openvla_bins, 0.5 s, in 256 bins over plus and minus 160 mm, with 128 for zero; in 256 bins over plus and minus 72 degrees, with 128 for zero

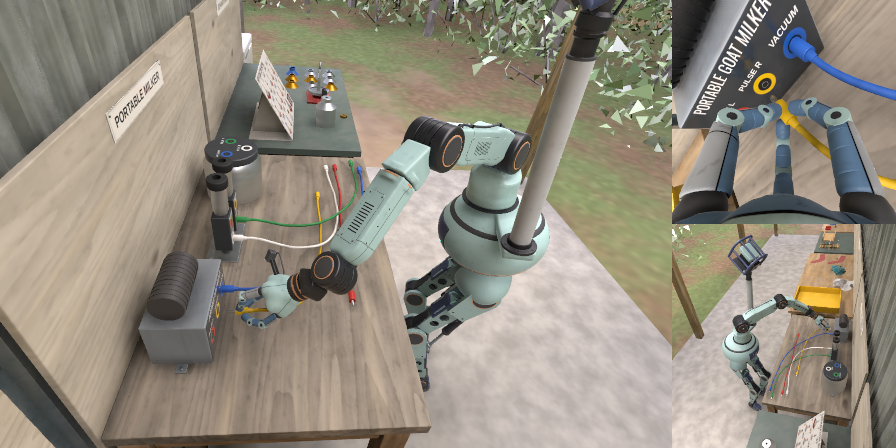R -210 197 877, -82 38 42, 57 48 67, 12, tips 0 -11 144, 14 6 145, -14 7 145. Base. Camera 1607, 8 -78 -63

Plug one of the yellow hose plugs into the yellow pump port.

123 127 128 128 130 128 0 128 127 128 128 128 128 128 128 129 128 128 128
